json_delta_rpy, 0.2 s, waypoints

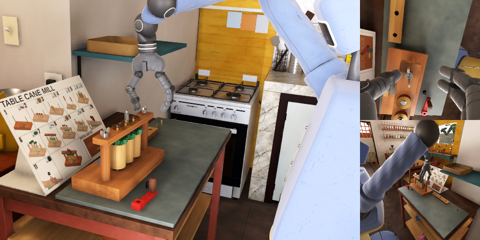R 657 27 219, -10 -4 -99, -94 -32 10, 76, tips 0 -50 177, 15 48 178, -15 48 178. Base. Camera -29 1018 573, 47 -82 -32, -85 -52 6

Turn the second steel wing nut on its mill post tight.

{"arm": {"position": {"x": -3.1, "y": -10.8, "z": -3.6}, "thumb": {"thumb_x": 0.0, "thumb_y": 0.0, "thumb_z": 0.1}, "index": {"index_x": 0.0, "index_y": -0.5, "index_z": -0.6}, "middle": {"middle_x": 0.0, "middle_y": -0.2, "middle_z": 0.1}}, "base": {"forward": 0.0, "left": 0.1, "turn_left": 0.0}}
